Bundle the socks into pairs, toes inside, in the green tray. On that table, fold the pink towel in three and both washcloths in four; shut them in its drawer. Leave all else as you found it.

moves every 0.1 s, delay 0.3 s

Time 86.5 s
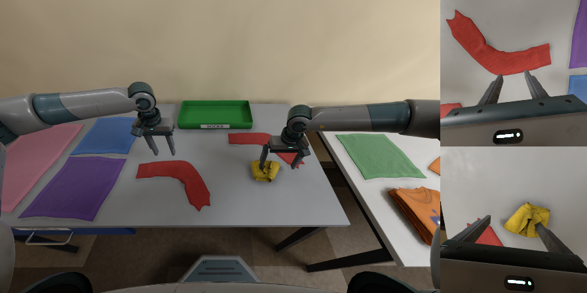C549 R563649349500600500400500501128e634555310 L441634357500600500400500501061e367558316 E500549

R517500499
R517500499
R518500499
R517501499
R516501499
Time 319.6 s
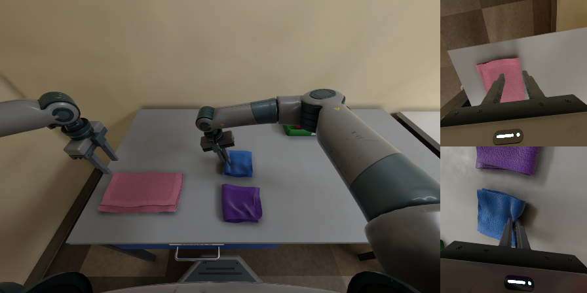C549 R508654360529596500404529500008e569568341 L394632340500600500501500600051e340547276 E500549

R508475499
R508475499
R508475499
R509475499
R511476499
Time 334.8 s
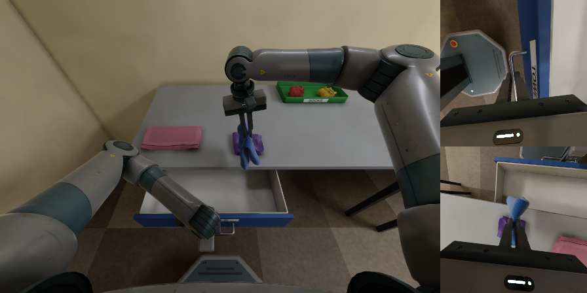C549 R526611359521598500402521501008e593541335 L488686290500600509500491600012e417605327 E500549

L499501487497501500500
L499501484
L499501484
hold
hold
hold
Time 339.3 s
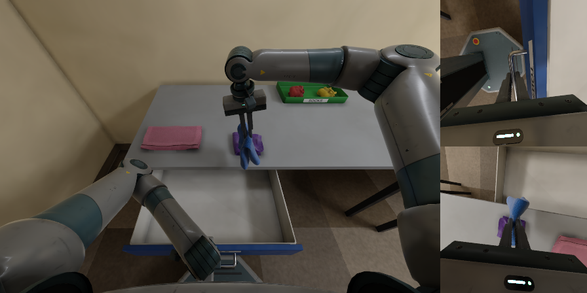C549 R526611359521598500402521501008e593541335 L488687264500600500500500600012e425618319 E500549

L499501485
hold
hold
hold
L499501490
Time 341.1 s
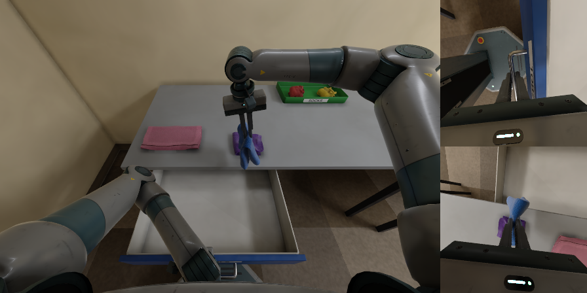C549 R526611359521598500402521501008e593541335 L488687256500600497500503600023e427623316 E500549

L501493499497500500500
L502487499495500500500e497488510
L503479499492500500500e496483514
L504473499491500500500e496480515
L504472499489500500500e493479515
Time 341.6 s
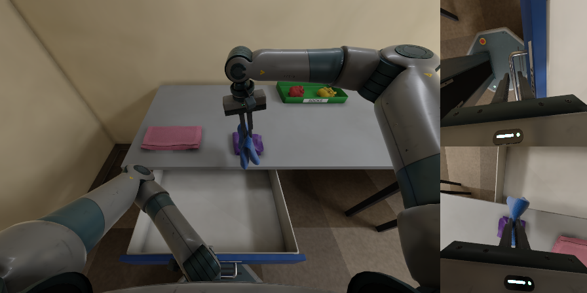C549 R526611359521598500402521501008e593541336 L488686256499600495501505600024e427621318 E500549

L504473499487500500500
L504474499486500500500
L504473500486500500500
L502471504488500500500
L501470508491500499500
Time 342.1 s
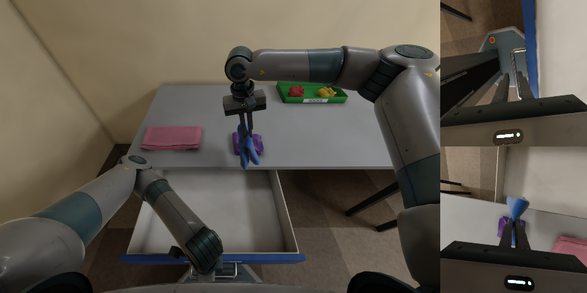C549 R526611359521598500402521501008e593541336 L489675256499598480501520598024e424613324 E500549

L499470513493500499500
L498471517494500500503
L495474521497500500500
L491477524501500500505
L485479527504500500500
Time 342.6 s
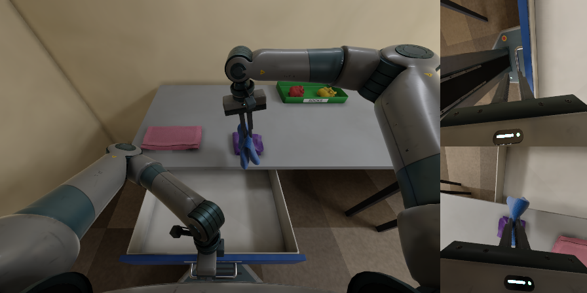C549 R526611359521598500402521501008e593541335 L490663259500594465501535594024e419603329 E500549

L479480530505500500507
L471481534505500500500
L466482537505500500500
R501500495500500499500 L461483539505500501500
R503500491 L459484540506500501505
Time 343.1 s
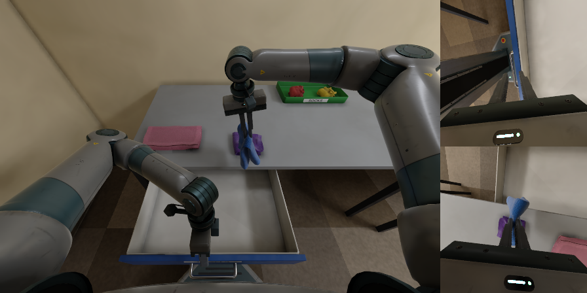C549 R526611359521598500402521501008e593541335 L484654271500594467501533594031e408590331 E500549

R507501484500500498500 L456485541506500501500
R511502477500500498500 L455486542506500500500
R514504471500500498500 L455487543505500500500
R517505466500500498500 L456488543505500500505
R519507464500501498500 L458489543505500501500
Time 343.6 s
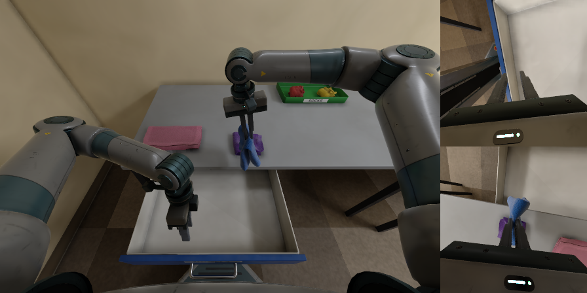C549 R528611356523597500403523501008e595541335 L468647288500597474501526597036e384576325 E500549

R520508464499501497500 L460490542505500501500
R521509466 L462492542505500501500
R520509469499500497500 L464492542505500500503e473484475
R518510474 L465493542505500500500e477483478
R516511480500500497500e508503497 L466493542505500501500e480487481
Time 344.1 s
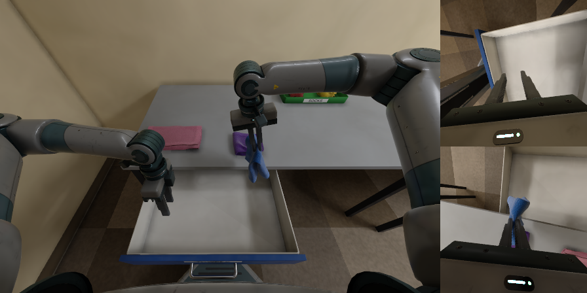C549 R535614343526597500403526501008e602542332 L450642307500598481501519598041e365566313 E500549

R514514487500500496500e502498499 L466494542505500501500e485489484
R513517492500500495500e496494501 L467494542505500501505
R511522495500500495500e495498502 L466494543505500500500
R511527496500500495500e494507503 L466494543505500500500
R511533497500500494500 L467494543505500500500
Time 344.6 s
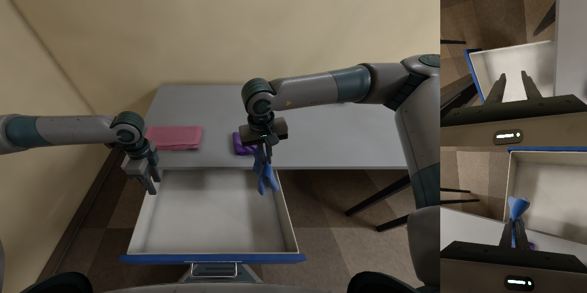C549 R542619334530596500404530501008e605543331 L435640325500599487501513599049e356560304 E500549

R510537497500500494500 L467494544505500501504
R510541497500500494500 L468495545505500501500
R509544497500500494500 L467497545505500501500
R508547498500500494500 L468497545505500500500e500496500
R507546498500500495500 L469498542505500500500
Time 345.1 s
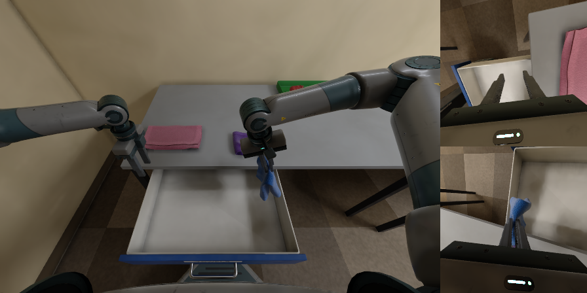C549 R546632333537593499407537501008e603548333 L421637344500600493501507600053e352558299 E500549

R505533499 L478498530
R503517499501500498500 L489499515503500501503
R502505499
hold
hold
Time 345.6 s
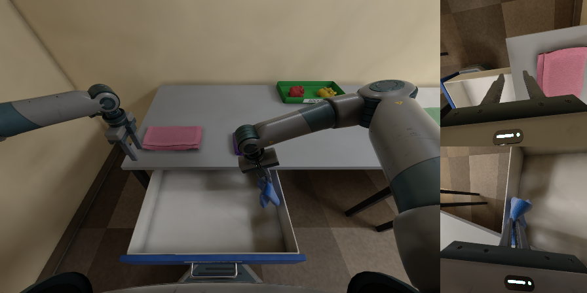C549 R549650332543590499410543501008e599560334 L409638361501600499501501600053e352558299 E500549

hold
hold
hold
hold
hold
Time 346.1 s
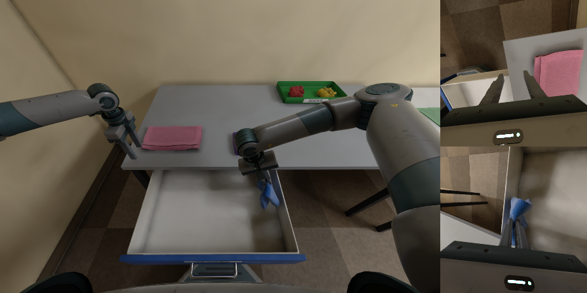C549 R549651332543590499410543501008e599561334 L409637362500600500501500600056e352558299 E500549

R501499499500500499500 L502498499
hold
hold
R503507499500500497500
R505515499500500495500
R505520499500500494500
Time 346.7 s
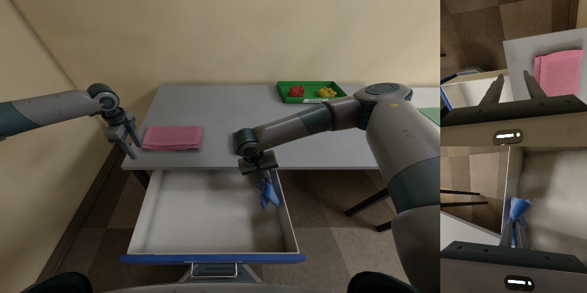C549 R549651332544590499410544501008e599561334 L409637362500600500501500600056e352558299 E500549

R504520500501500494500
R503518500501500494500
R502516500501500494500
R498514499500499495500
R493511500500499496500
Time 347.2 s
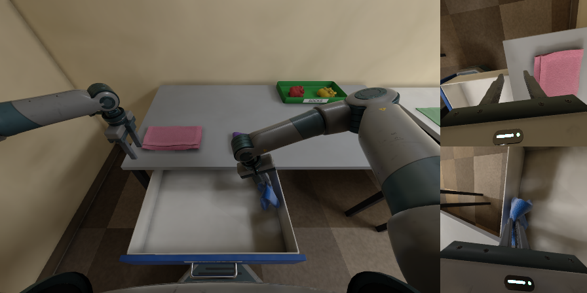C549 R550658332549587499413549501008e594566335 L409637362500600500501500600056e352558299 E500549

R486509500500500497500
R481508500500500497500
R478508500
R477507501500500498500
R478508501
